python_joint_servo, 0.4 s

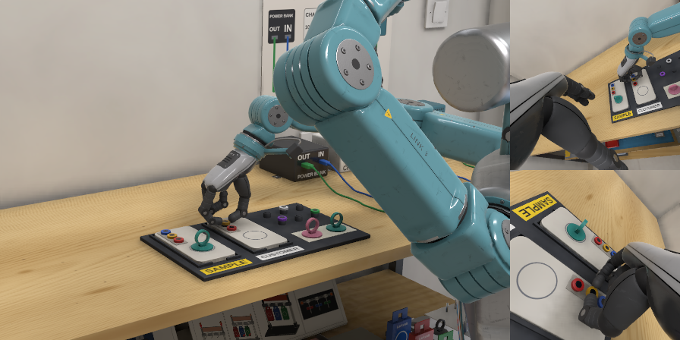R joints 114 15 -86 68 98 -60 -9, 663 10 870, 0 0 -100, 48 88 0, 5, tips 18 32 107, 18 59 108, 6 45 63. L joints 164 32 -73 104 112 -110 78, 393 115 1167, 0 0 -100, -100 0 0, 96, tips 15 12 123, 21 -106 124, 4 -106 125. Torso joints 110. Base. Camera -90 1168 1373, 49 -83 -28, -86 -52 2
right.servo_j([1.998, 0.264, -1.507, 1.184, 1.713, -1.046, -0.162])
right.gripper.move(0.005)
right.move_thumb(0.018, 0.032, 0.107)
right.move_index(0.018, 0.059, 0.108)
right.move_middle(0.006, 0.045, 0.063)
left.servo_j([2.857, 0.556, -1.282, 1.813, 1.949, -1.928, 1.364])
left.gripper.move(0.096)
left.move_thumb(0.015, 0.012, 0.123)
left.move_index(0.021, -0.106, 0.124)
left.move_middle(0.004, -0.106, 0.125)
torso.move(0.110)
base.move(0.000, 0.000, 0.000)

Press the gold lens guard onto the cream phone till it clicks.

right.servo_j([1.975, 0.269, -1.513, 1.195, 1.696, -1.026, -0.161])
right.gripper.move(0.000)
right.move_thumb(0.018, 0.038, 0.105)
right.move_index(0.019, 0.053, 0.105)
left.servo_j([2.855, 0.556, -1.283, 1.812, 1.947, -1.927, 1.362])
